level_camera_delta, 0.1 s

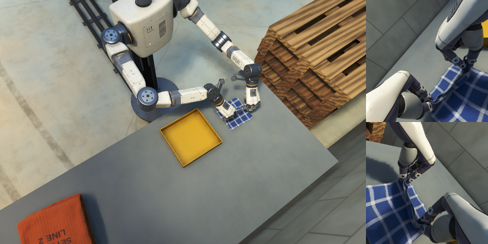R 270 1147 548, 7 100 -4, 87 -8 -48, 0, tips 15 38 125, 26 48 125, 9 51 127, -10 43 56, -22 41 51. L 383 1139 599, 1 100 -8, -13 8 99, 0, tips 14 -39 125, 19 -52 126, 4 -51 126, -13 -47 121, -28 -49 109. Base. Camera 2006, 2 91 40, 100 -2 0

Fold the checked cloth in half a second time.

R492487508499500498500t503524490i495490496m496488493r500500500l500500500 L493486507499500500500t504476490i500515494m500506497r500499500l500499500
